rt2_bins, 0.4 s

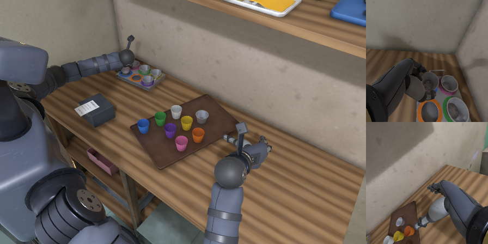R 575 -253 267, 45 76 -47, 81 -57 -14, 96, tips 15 -12 123, 21 106 124, 4 106 125, -13 107 122, -28 104 102. L 601 574 74, 53 32 -78, 56 -83 4, 34, tips 15 -11 124, 15 -78 125, 6 -43 71, -10 -40 64, -21 -39 58. Base. Camera 92 -531 863, 45 53 -71, 78 -62 3

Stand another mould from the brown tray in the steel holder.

0 128 128 128 128 128 128 0 128 128 128 128 128 128 128 128 128 128 128 128 128 128 128 128 128 107 128 128 128 172 128 128 128 128 127 128 128 128 128 128 128 128 128 128 128 128 128 128
